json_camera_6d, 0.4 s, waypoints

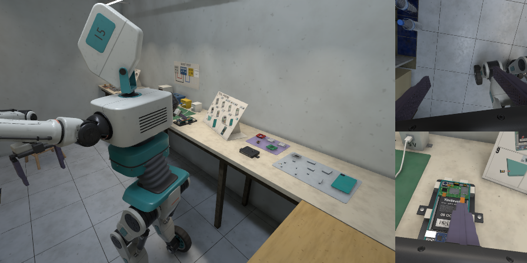R -106 -119 1667, 57 36 74, 66 34 -67, 0. L -664 184 829, -2 91 42, 52 -35 78, 128. Base. Camera 1446, 2 -91 -42
{"right": {"position": [-0.106, -0.119, 1.667], "rotation": [0.490, -0.871, 0.040, 0.657, 0.339, -0.673], "gripper": 0.000}, "left": {"position": [-0.664, 0.184, 0.829], "rotation": [-0.852, -0.241, 0.464, 0.522, -0.350, 0.778], "gripper": 0.128}, "base": [0.000, 0.000, 0.000]}

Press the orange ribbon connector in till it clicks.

{"right": {"position": [-0.106, -0.116, 1.667], "rotation": [0.500, -0.864, 0.062, 0.658, 0.332, -0.676], "gripper": 0.000}, "left": {"position": [-0.664, 0.182, 0.830], "rotation": [-0.852, -0.240, 0.465, 0.522, -0.348, 0.778], "gripper": 0.128}, "base": [0.000, 0.000, 0.000]}
